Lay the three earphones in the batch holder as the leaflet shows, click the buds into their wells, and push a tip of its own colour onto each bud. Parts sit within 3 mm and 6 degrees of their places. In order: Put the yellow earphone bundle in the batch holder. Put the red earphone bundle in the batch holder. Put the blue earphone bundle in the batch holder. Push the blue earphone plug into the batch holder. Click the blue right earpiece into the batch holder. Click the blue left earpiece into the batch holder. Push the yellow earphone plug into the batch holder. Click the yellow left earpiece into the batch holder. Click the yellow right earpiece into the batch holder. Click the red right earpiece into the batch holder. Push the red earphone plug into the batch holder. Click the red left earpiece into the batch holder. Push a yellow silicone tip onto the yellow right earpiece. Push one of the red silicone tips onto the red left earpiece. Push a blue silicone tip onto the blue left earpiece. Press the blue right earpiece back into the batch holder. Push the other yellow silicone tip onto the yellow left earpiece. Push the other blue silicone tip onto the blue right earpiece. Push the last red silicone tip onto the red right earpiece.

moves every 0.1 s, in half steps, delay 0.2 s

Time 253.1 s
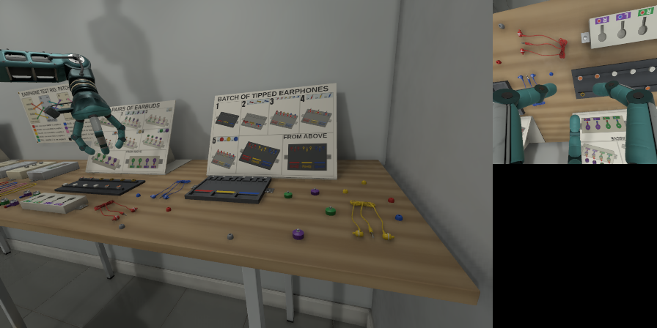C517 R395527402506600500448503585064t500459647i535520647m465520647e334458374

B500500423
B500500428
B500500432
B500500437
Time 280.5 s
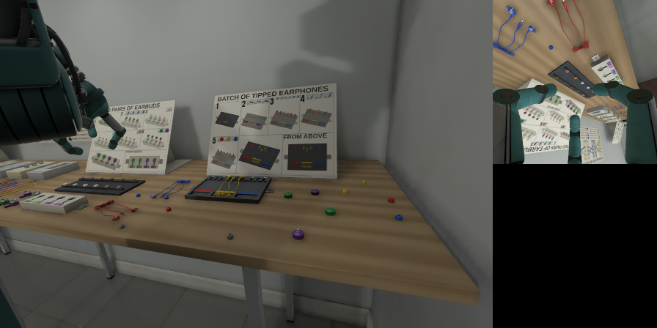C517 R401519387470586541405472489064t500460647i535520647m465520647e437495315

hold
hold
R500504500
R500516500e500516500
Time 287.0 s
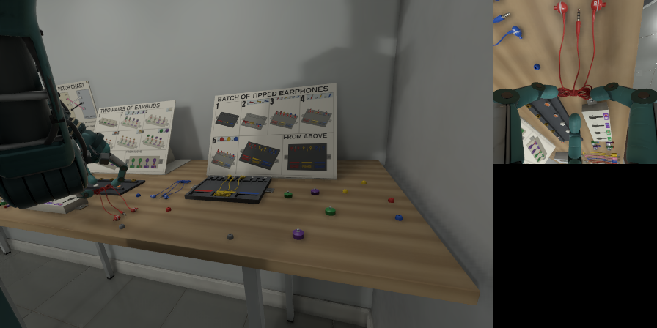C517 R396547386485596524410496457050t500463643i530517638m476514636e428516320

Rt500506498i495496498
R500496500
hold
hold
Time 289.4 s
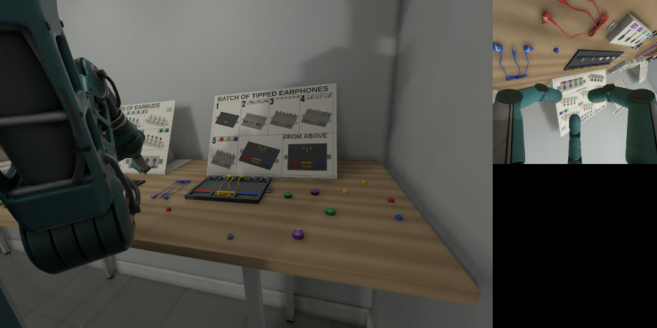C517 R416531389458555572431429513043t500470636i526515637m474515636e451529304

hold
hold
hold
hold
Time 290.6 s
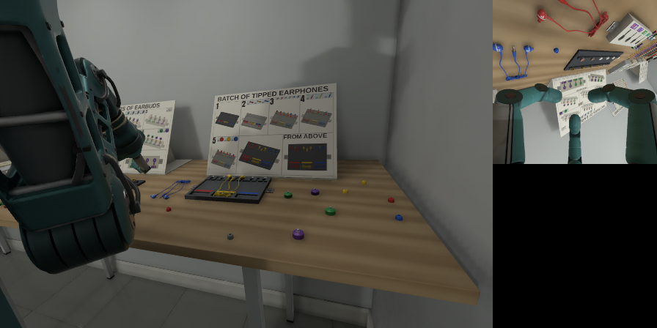C517 R416531389458555572431429513043t500470636i526515637m474515636e451529304

hold
hold
hold
R487512497500486477500t500496503i505503504m495503504
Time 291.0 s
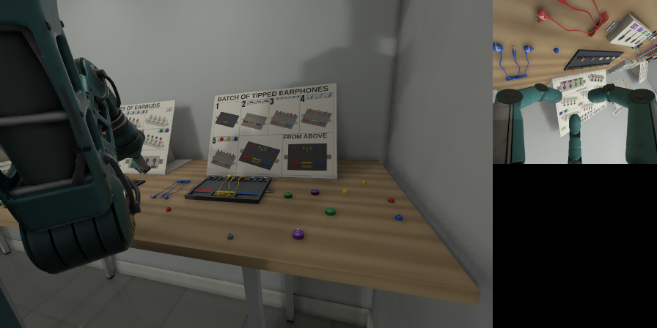C517 R416531389458555572431429513043t500470636i526515637m474515636e451529304

R474524494500472451500t500492509i509505511m491505511
R467528494500458434500t500492510
R467526494499450430500
R469524493496444429500t500497503
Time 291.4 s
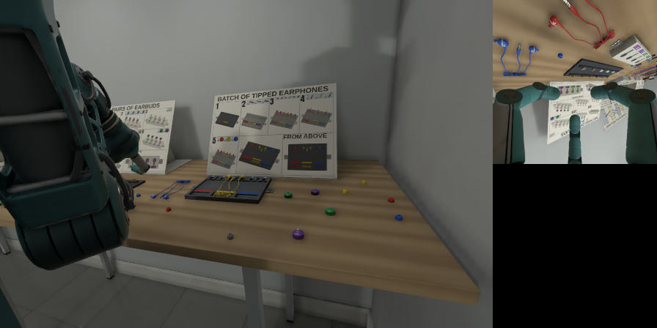C517 R413535389462564567416447503057t500464642i533519644m468519643e448528305

R472522495495440431500t500497502
R474522494492436436500t500500499
R476522494488434439500t500501499
R474520496486432444500t500501499
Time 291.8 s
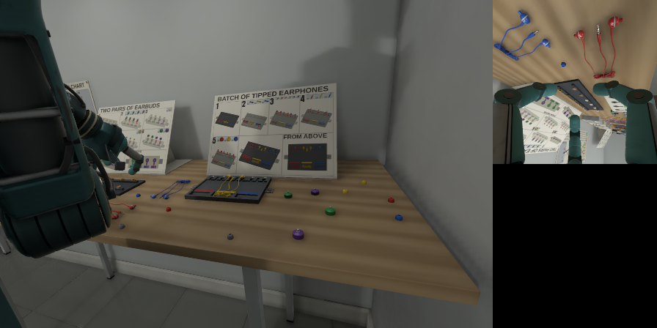C517 R407540387474582551407493465064t500459648i535520647m465520647e442526308

R474522496482428447500t500499500
R474524496477426452500
R474524494474424455500
R472524495472424462500
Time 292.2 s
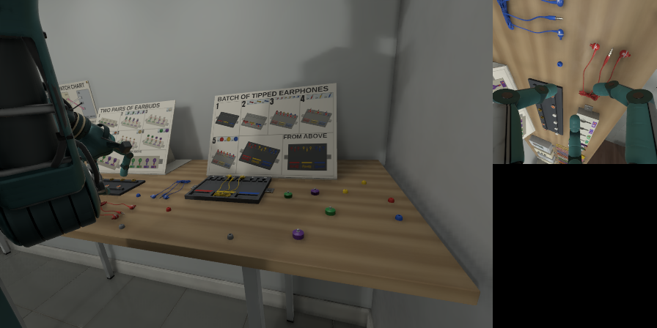C517 R402545386490595531438518424064t500460647i535520647m465520647e437524311

R470528495471424466500
R472534495470430473500
R476538496472440478500
R484542496482464488500
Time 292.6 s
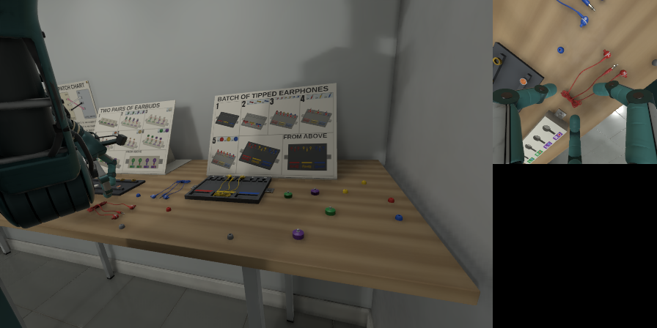C517 R396551384507599509492509401064t500460647i535520647m465520647e432521315

R491542496
R495528497
hold
hold
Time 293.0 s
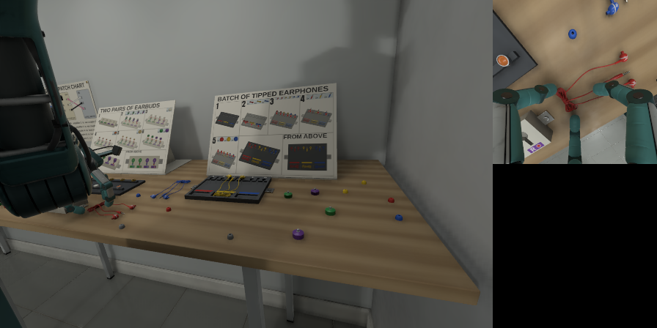C517 R393560383514599500514498401064t500460647i535520647m466520646e430519318

Rm499501501
R500500500500500500500
R500492500m498501501e501490498
R500476500e501474498
R500458500e500460500
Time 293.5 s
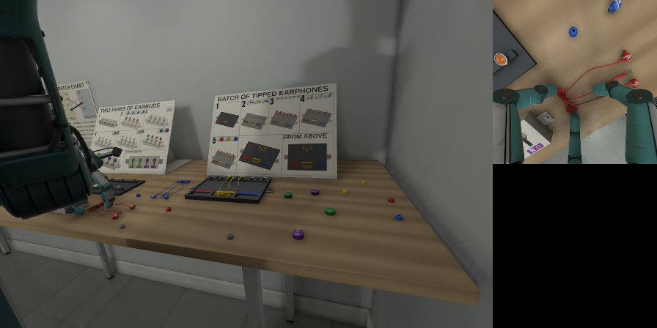C517 R393560383513599500514498401063t500460647i535520647m466520647e431519318

R500450500e500456500
R500452500m501500500e500456500
R500464500e501460498
R502482500e501476498
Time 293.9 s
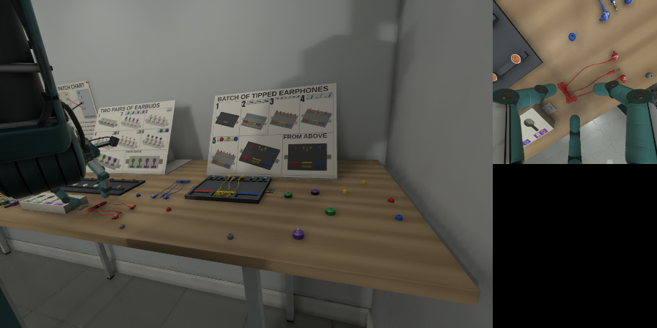C517 R393551383513599500514498401065t500460647i535520647m465520647e431512318

R502496500
hold
hold
hold
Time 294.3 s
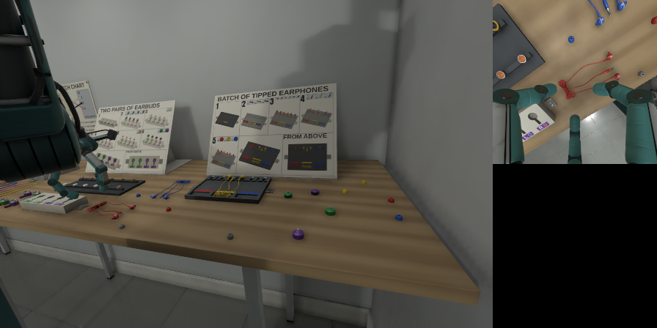C517 R393548383513599500514498401064t500460647i535520647m465520647e431506318

R500520502500502500500
R501542504500506500500
R504550501500506500500
R504544501500506502500
R504534501
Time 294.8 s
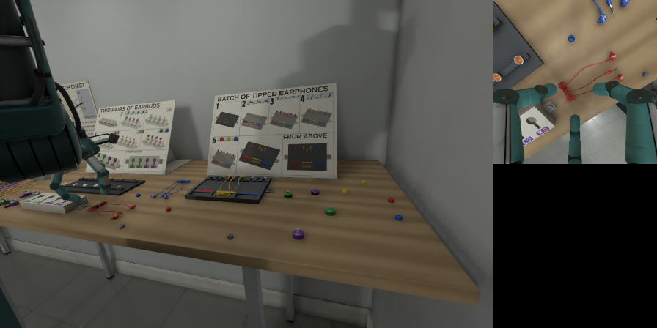C517 R393552383513599500512498401064t500460647i535520647m465520647e431507318

R504524499502502500500
R502512500502502500500
R500504500
hold
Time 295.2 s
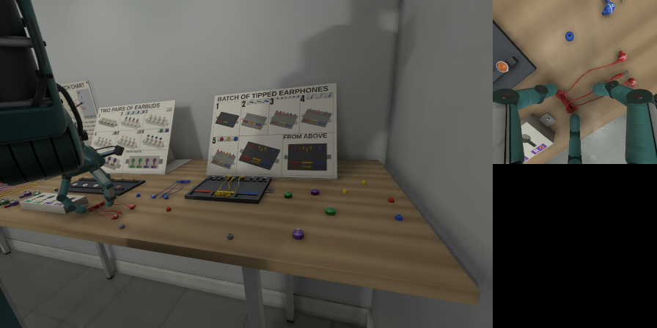C517 R394560383513599500509499400064t500460647i535520647m465520647e432507317

hold
R500508500t500504496i495497493m504498494
R500512500t500505493i491495489m504498493
R500514500i496498493m504498493
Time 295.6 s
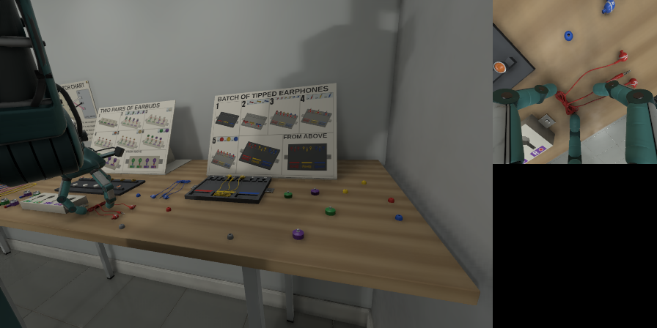C517 R394560383513599500509499400061t500461646i534519646m467519646e432507317

R500510500t500502496i497498495m504498494
R500506500t500501500i501501500m501500500
R500506500t500500505i498499499m503498501
Rt500502505i497498500m504497501
